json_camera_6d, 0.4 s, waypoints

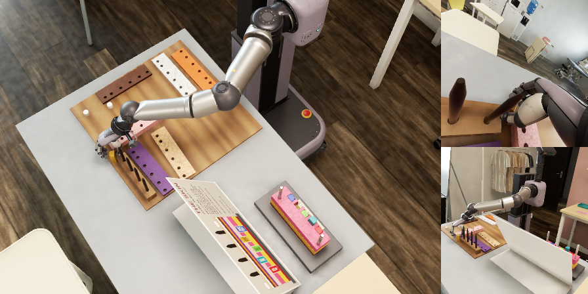R -360 24 1698, 4 63 77, -99 11 -3, 30, tips 12 18 105, 18 60 105, 3 61 105, -10 61 102. Base. Camera 1576, -2 -45 -90
{"arm": {"position": [-0.360, 0.024, 1.698], "rotation": [0.101, 0.766, -0.635, -0.994, 0.106, -0.029], "gripper": 0.030, "thumb": [0.012, 0.018, 0.105], "index": [0.018, 0.060, 0.105], "middle": [0.003, 0.061, 0.105], "ring": [-0.010, 0.061, 0.102]}, "base": [0.000, 0.000, 0.000]}

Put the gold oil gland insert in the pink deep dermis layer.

{"arm": {"position": [-0.359, 0.024, 1.699], "rotation": [0.100, 0.767, -0.634, -0.994, 0.107, -0.028], "gripper": 0.007, "thumb": [0.012, 0.031, 0.105], "index": [0.018, 0.049, 0.105], "middle": [0.003, 0.049, 0.105], "ring": [-0.010, 0.050, 0.102]}, "base": [0.000, 0.000, 0.000]}
